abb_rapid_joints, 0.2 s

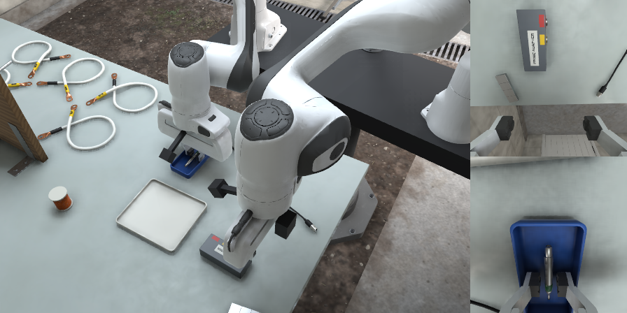R joints 33 32 -8 115 5 28 17, 622 -103 818, 9 1 -100, 8 -100 0, 18. L joints 4 38 11 85 -8 58 -68, 757 204 931, 0 0 -100, -100 -9 0, 80. Camera 1079 427 1582, -50 -43 -75, -62 78 -4
T_ROB_R: MoveAbsJ [32.7,32.4,-7.8,115.4,5.1,27.9,17.3], vmax, fine, tool0;
T_ROB_R: g_MoveTo 18.2;
T_ROB_L: MoveAbsJ [4.3,38.0,10.6,84.7,-7.6,58.2,-68.1], vmax, fine, tool0;
T_ROB_L: g_MoveTo 79.9;

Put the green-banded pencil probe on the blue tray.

T_ROB_R: MoveAbsJ [32.8,31.6,-7.9,115.6,5.0,28.5,17.4], vmax, fine, tool0;
T_ROB_R: g_MoveTo 23.2;
T_ROB_L: MoveAbsJ [4.3,37.9,10.6,84.8,-7.6,58.1,-68.1], vmax, fine, tool0;
T_ROB_L: g_MoveTo 80.0;
